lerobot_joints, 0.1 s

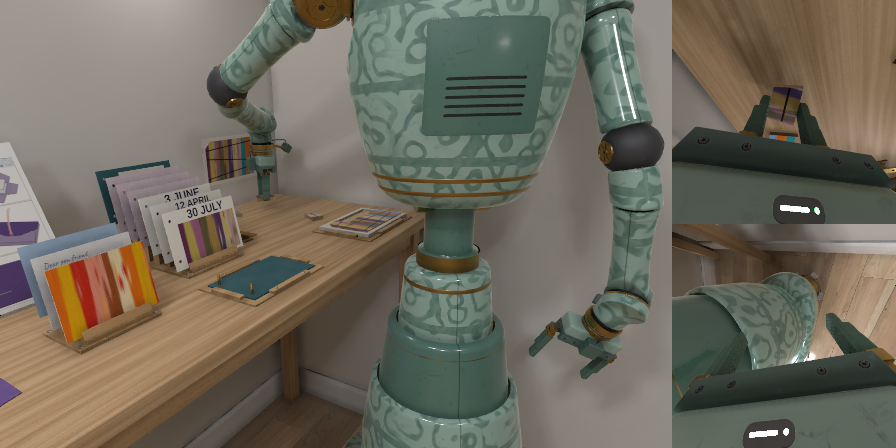R joints -27 7 2 35 137 -36 79, -11 -253 568, 38 31 -87, -15 -91 -39, 110. L joints 44 49 -56 65 87 -84 -31, 474 441 851, 3 2 -100, -92 -40 -3, 38. Torso joints 438. Base. Camera -863 228 1139, 96 0 -28, -1 -100 -2
{"right_j1.pos": -26.9, "right_j2.pos": 7.2, "right_j3.pos": 2.1, "right_j4.pos": 35.5, "right_j5.pos": 136.6, "right_j6.pos": -36.0, "right_j7.pos": 79.5, "right_grip.pos": 100, "left_j1.pos": 44.0, "left_j2.pos": 49.0, "left_j3.pos": -56.3, "left_j4.pos": 65.2, "left_j5.pos": 87.3, "left_j6.pos": -83.7, "left_j7.pos": -31.1, "left_grip.pos": 35, "t1.pos": 437.5, "forward.pos": 0.0, "left.pos": 0.0, "turn_left.pos": 0.0}

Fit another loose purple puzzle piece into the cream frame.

{"right_j1.pos": -26.9, "right_j2.pos": 7.2, "right_j3.pos": 2.2, "right_j4.pos": 35.4, "right_j5.pos": 136.7, "right_j6.pos": -36.1, "right_j7.pos": 79.4, "right_grip.pos": 100, "left_j1.pos": 38.6, "left_j2.pos": 56.1, "left_j3.pos": -56.8, "left_j4.pos": 83.6, "left_j5.pos": 78.3, "left_j6.pos": -78.3, "left_j7.pos": -15.9, "left_grip.pos": 29, "t1.pos": 437.5, "forward.pos": 0.0, "left.pos": 0.0, "turn_left.pos": 0.0}
